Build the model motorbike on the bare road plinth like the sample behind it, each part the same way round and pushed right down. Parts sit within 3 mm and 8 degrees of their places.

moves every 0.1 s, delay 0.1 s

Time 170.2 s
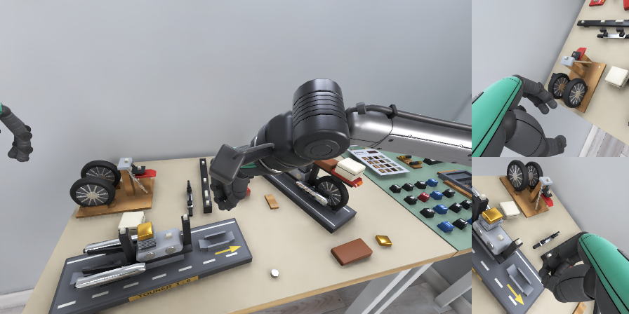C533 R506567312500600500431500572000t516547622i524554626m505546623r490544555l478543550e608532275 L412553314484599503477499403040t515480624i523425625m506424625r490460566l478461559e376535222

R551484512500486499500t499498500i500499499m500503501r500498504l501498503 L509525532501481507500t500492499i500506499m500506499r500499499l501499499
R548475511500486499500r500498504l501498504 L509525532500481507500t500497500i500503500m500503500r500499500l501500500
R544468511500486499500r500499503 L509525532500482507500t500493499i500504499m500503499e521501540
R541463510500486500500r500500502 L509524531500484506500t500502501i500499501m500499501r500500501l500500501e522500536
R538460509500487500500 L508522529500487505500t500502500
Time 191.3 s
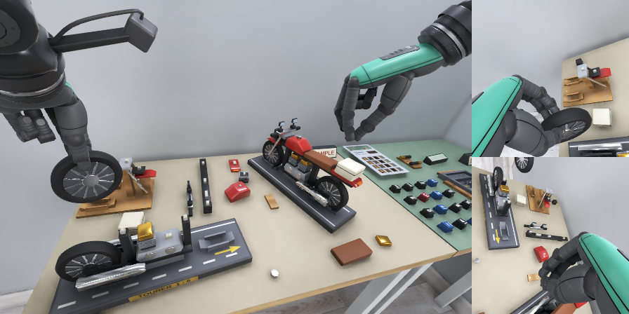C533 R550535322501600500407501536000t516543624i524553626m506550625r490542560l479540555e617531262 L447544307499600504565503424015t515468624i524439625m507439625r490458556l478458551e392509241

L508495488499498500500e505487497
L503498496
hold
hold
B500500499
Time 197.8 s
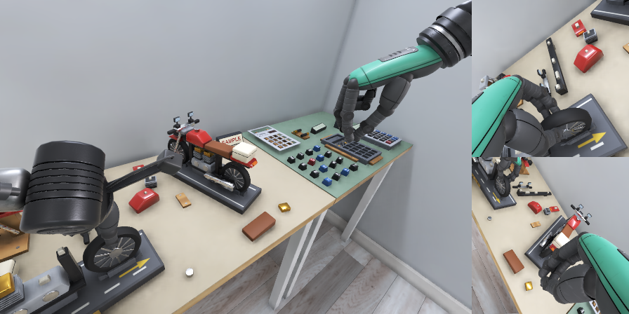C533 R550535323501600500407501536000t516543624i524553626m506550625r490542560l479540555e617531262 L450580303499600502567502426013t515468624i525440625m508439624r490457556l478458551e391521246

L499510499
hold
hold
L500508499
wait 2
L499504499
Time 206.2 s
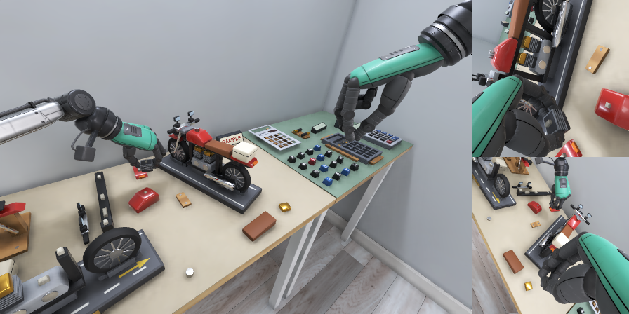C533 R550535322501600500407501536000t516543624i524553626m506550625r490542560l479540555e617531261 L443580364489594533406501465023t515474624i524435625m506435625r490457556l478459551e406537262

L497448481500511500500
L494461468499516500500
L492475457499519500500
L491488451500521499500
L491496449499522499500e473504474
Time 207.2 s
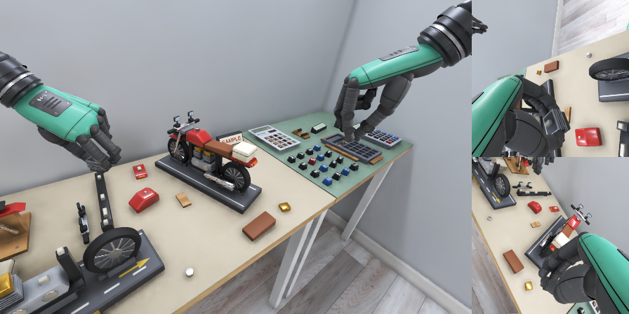C533 R550535322501600500407501536000t516543624i524553626m506550625r490542560l479540555e617531262 L437558321512594533405501533023t515474624i524435625m506435625r490457556l478459551e384535240

L492502449499523500500
L492502448499522500500e487502475
L492505449498520500500e487501472
L493512454498517500500
Rm500499499 L494521462498514499500
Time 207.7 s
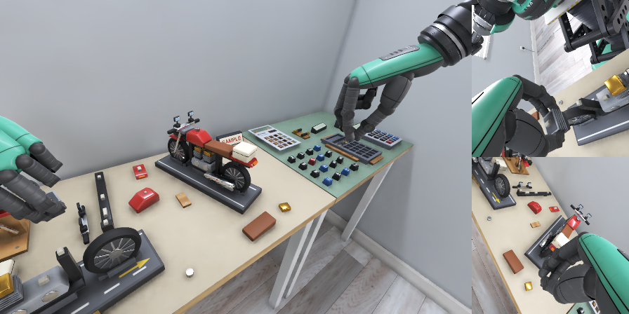C533 R550535322501600500407501536000t516543624i524553626m506550625r490542560l479540555e617531262 L433560294523594526425500566023t515474624i524435625m506435625r490457556l478459551e377537226

L496524476499508499500
L498524489499503500500
L500515497
hold
hold
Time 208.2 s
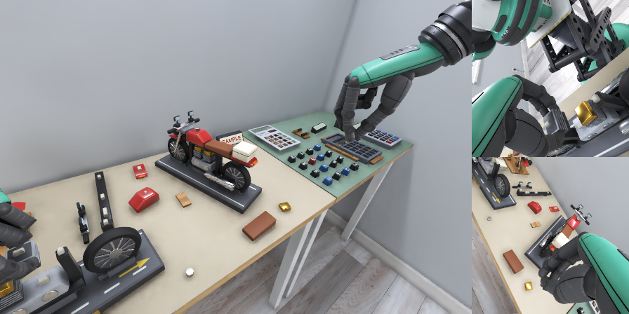C533 R550535322501600500407501536000t516543624i524553626m506550625r490542560l479540555e617530261 L432570286525594522432501573023t515474624i524435625m506435625r490457556l478459551e375540221

hold
L500508500
L500517500500501500500
L499519500
L499515500
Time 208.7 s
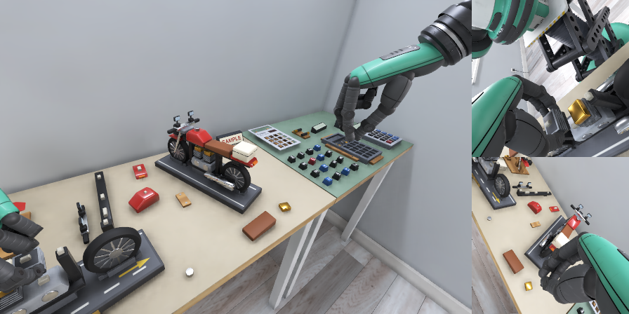C533 R550535322501600500407501536000t516543624i524553626m506550625r490542560l479540555e617531262 L432575286526594522433501574023t515474624i524435625m506435625r490457556l478459551e375541221

L500508500
Lt503481494
hold
hold
L500501500
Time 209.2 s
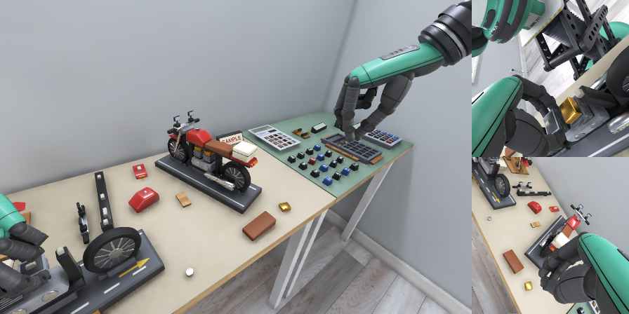C533 R550535322501600500407501536000t516543624i524553626m506550625r490542560l479540555e617531262 L432577286526594522433501574023t517474624i524435625m506435625r490457556l478459551e375542221

L500503500500500499500
L500504500
L500503500
L500503500
L500503500
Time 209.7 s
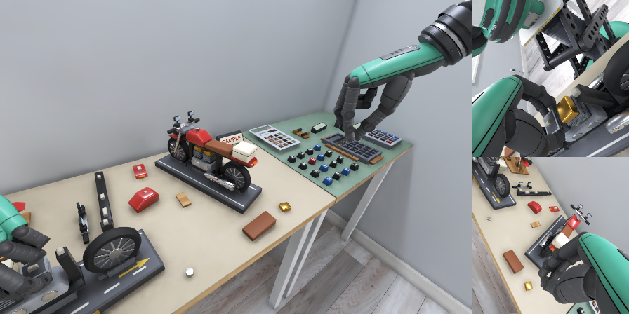C533 R550535322501600500407501536000t516543624i524553626m506550625r490542560l479540555e617531262 L432579286527594522433502574023t517474624i524435625m506435625r490457556l478459551e375543220

L500503500
hold
hold
Rm500498499 Lt502477493i498512496m499511496
L500504500t503467487i497518494m499516493
L500507500t503466486i497518493
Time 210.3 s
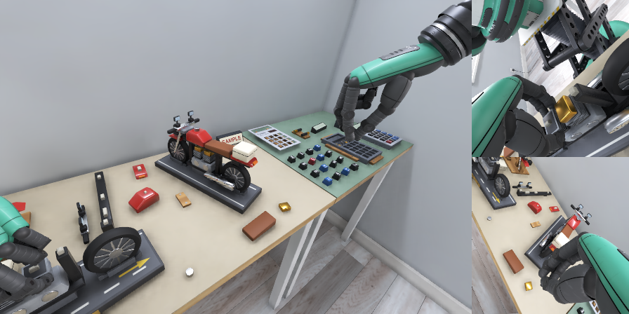C533 R550535322501600500407501536000t516543624i524553626m506550625r490542560l479540555e617531262 L432580286527594522433502574023t516473624i524435625m506435625r490457556l478459551e375543220

L500508500t503465485i497519493m500517492
L500508500t504465486
L500508500
L500508500
L500508500
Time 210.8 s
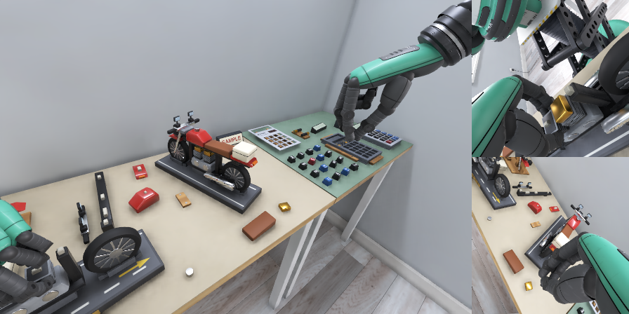C533 R550535322501600500407501536000t516543624i524553626m506550625r490542560l479540555e617531262 L432582286527594522433502574022t514473624i523436625m507435625r490457556l478459551e375544220

L500509500
hold
L500510500
hold
L500510500
hold
L500510501
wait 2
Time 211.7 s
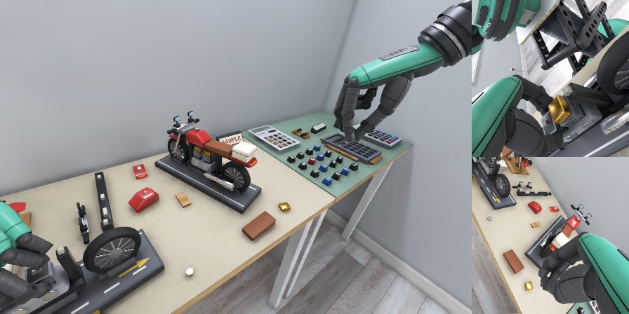C533 R550535322501600500407501536000t516543624i524553626m506550625r490542560l479540555e617531262 L431582286527594523433501574022t514473624i523436625m507435624r490457556l478459551e375544220

L499506500499500500500
L499502499500500500500t504473491i499514496m499513496
L499502500t501490498i500505499m500505499
Lt500501500i500499500m500500499
Rm500499500 Lt500501500m500499500
Lt500502500i499499500m500499500
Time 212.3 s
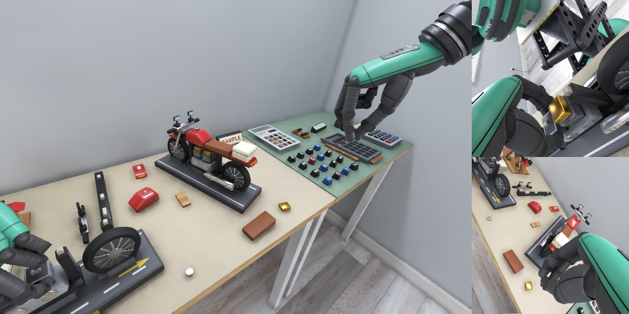C533 R550535322501600500407501536000t516543624i524553626m506550625r490542560l479540555e617531262 L431582286527594523433501574026t513475624i523434625m507433625r490457556l478459551e375544219

Lt500502500i500498500m500498500
Lt501506500i500494500m500495500r500501501l500501501
Lt501504500i500493500m499493500r500501502l501502503
L500500499t501502500i500496500m499496500r500502506l501502505
Rm500498499 Li501499500r500501504l500500504
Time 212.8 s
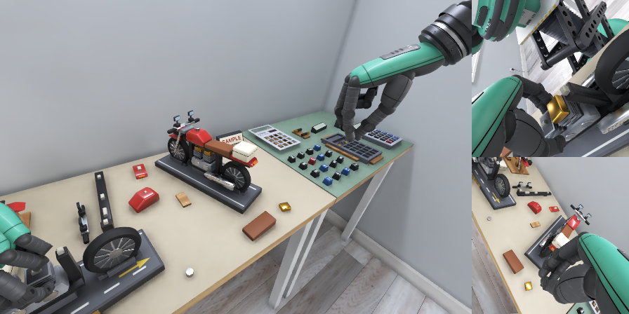C533 R550535322501600500407501536000t516543624i524553626m506550625r490542560l479540555e617530262 L431582286527594523433501574038t514480624i523427625m506427625r490458559l479461554e375544219

R500502500t500501499m500499499 L500498500r500503504l500500503
R498510504500498500500t499495500i500504500m500505500r500499501l500500501 L500489500r500501505
R496520508500495500500t499483501i502515501m500518501r500500502l501499502 L500477500l500500502
R494532513500491501500t499476501i501521500m501522500r500500502l501498503 L500463500
R493541517500487501500t500479501i499518500m500520500r500500502 L500452500l500500502
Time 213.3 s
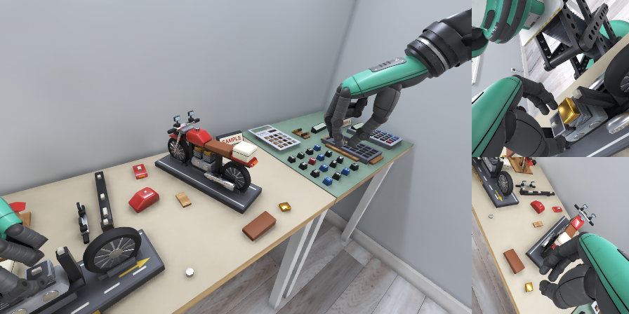C533 R548543326501600500404501528022t515529624i525566626m506565626r490542562l479539557e617532263 L431573286527594523433501574037t514480624i524427625m506427625r490460565l478460558e375542220

R492545519500484501500t500488500r500500502l500500502 L500446500r500500501e502484508
R492547520500483501500m500505500r500500502 L501445500499498500500l501500501e503482510
R492547520501482501500r500500502l500500501 L501453500498490501500e502484505
R492547519501482501500l500500501 L500463500497481503500
R491547519501482501500r500499501 L499471500496475503500
